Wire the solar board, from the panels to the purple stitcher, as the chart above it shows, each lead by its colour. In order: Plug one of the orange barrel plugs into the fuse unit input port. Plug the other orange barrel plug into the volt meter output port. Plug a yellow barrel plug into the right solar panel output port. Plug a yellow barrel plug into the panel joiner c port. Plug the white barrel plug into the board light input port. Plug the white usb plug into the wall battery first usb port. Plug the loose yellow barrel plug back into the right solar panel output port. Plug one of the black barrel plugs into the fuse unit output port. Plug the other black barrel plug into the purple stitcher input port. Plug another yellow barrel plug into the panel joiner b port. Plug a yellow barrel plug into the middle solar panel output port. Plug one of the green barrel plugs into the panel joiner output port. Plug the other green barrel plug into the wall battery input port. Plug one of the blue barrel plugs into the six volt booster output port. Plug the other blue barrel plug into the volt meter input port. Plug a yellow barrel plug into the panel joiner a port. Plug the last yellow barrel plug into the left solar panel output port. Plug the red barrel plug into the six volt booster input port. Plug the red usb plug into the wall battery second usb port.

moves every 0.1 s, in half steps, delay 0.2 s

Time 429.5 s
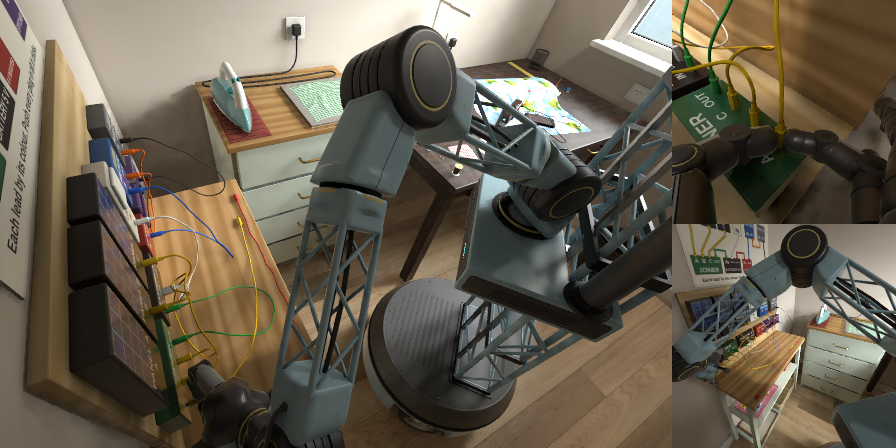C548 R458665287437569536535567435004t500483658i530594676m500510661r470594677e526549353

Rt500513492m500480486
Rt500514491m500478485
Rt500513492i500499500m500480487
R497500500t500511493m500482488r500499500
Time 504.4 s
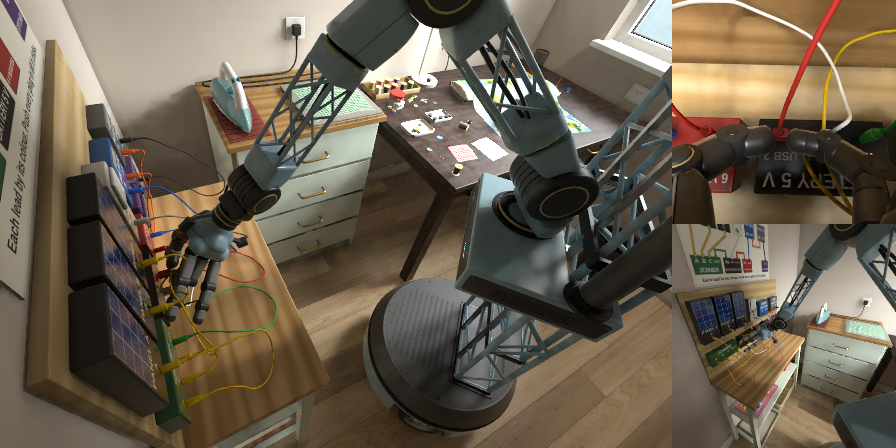C548 R425664351434568467544499410008t500480658i530626655m500512660r470626656e539524387

hold
Rt500501499i500498502m500506500r500499500
Rt500498500m500511500
Rt500497499m500512500r500501499
Rm500511500r500505496
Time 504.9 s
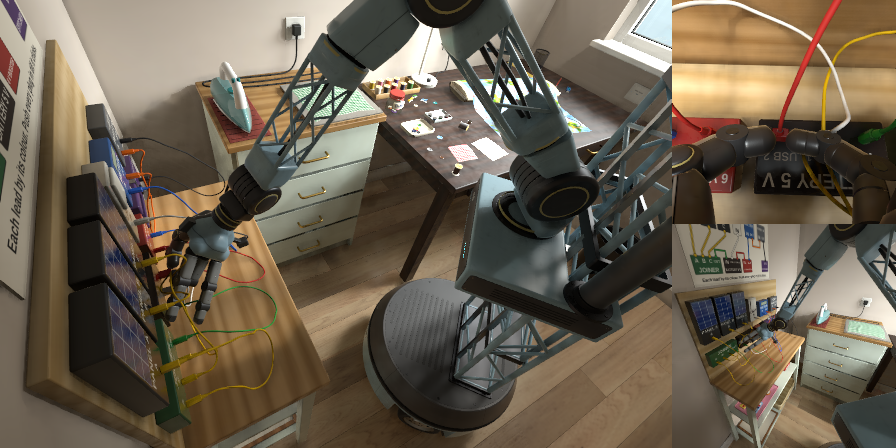C548 R426664352434568468543499410011t500480658i530625656m500514659r470622659e539524387

Rm500507500r500505496
Rr500502498
Rm500502501
R500498500
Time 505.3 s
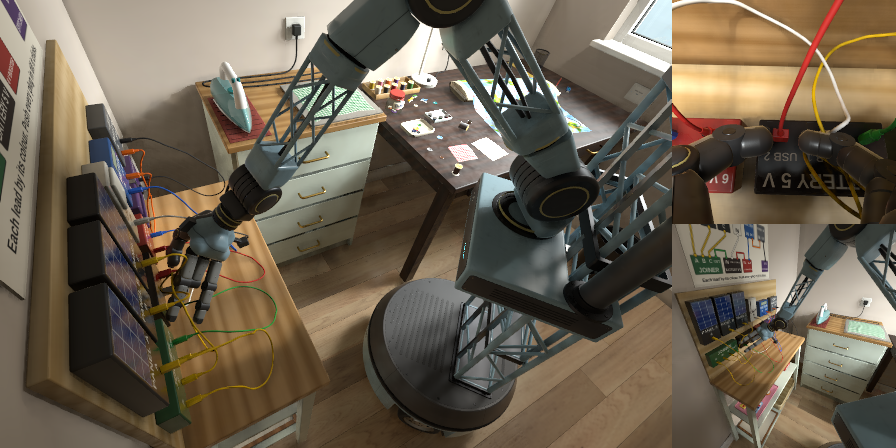C548 R426664352434568468543499410023t500478657i530625657m500524659r470625657e539524387

R502498501m500500502r500502498
R506498502m500499502
R512496505
R520494507m500498501
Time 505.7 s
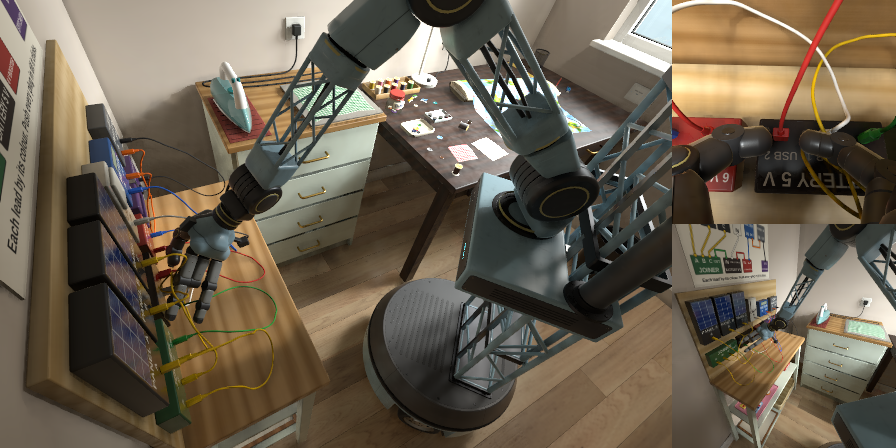C548 R426664352434568468543499410023t500477657i530625657m500524660r470623659e539524387

R529494507m500497500
R534494503m500497499r500504496
R541494499
R546496493
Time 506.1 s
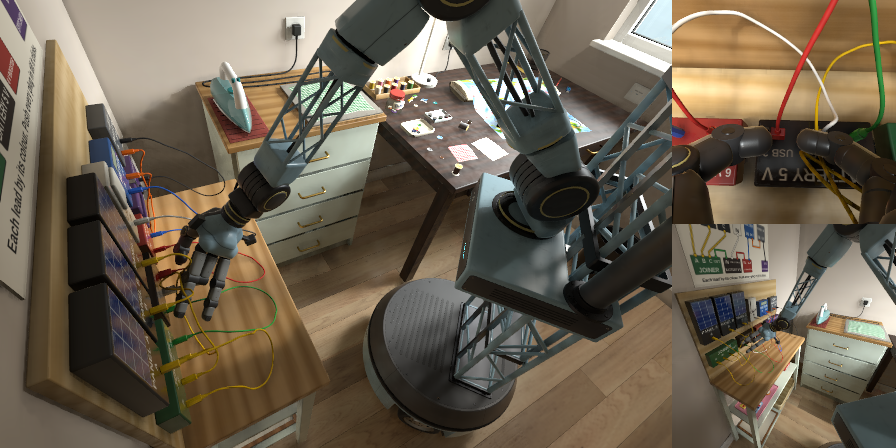C548 R432663353434568468543499410021t500477657i530625657m500521661r470623659e542520386

R549498495r500503497
R554500502
R550498506
R536498507
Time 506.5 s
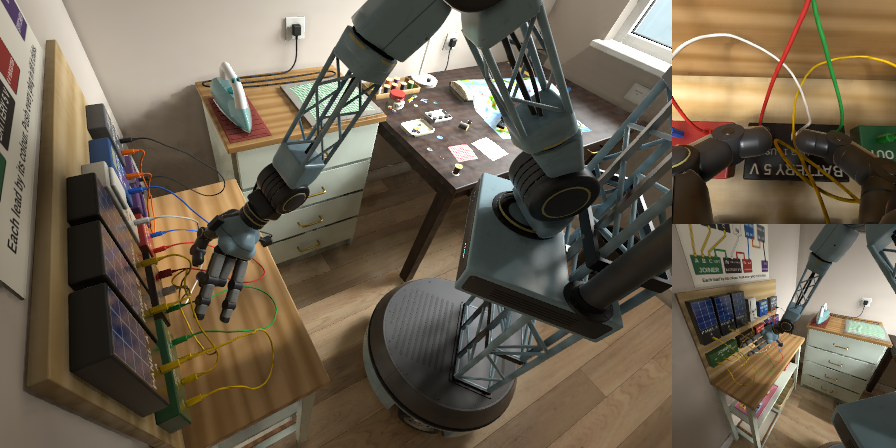C548 R443662352434568468543499410020t500477658i530625657m500520660r470623659e547516383

R521500503
R509500502
hold
hold
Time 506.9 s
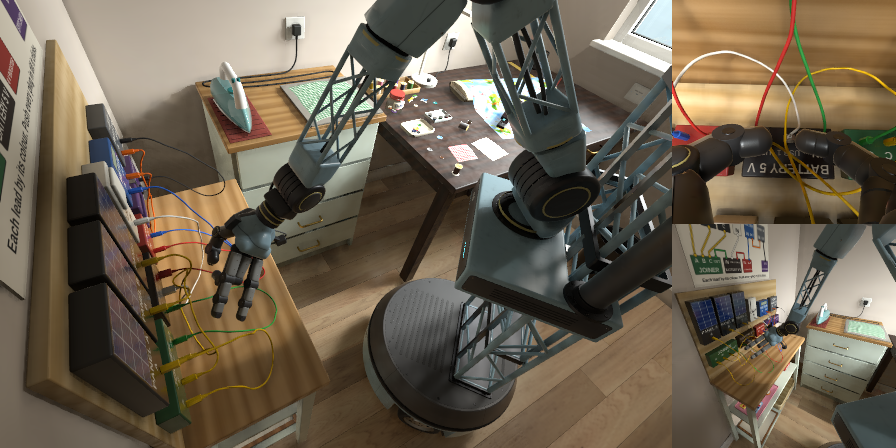C548 R448662353434568468543499410020t500477658i530625657m500520660r470623659e550514382

hold
R510494501t500497500m500504500
R521486503t500493500m500507500
R539476507t500490501m500510500
